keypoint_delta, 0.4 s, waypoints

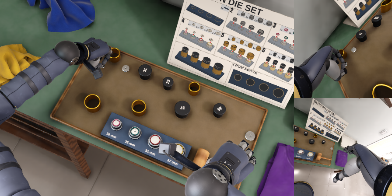R 155 925 244, 0 100 0, 65 0 76, 96, tips 15 -12 123, 21 106 124, 4 106 125, -13 107 122, -28 104 102. L -153 1267 686, -1 100 1, -66 0 -75, 0, tips 18 -36 106, 19 -52 108, 7 -44 67, -10 -40 60, -21 -39 54. Camera 1321, 0 91 41, 100 0 0

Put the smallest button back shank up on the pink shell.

R500500500 L524493407500500500504500497t501497499i501503498m500499497r500498498l500499498
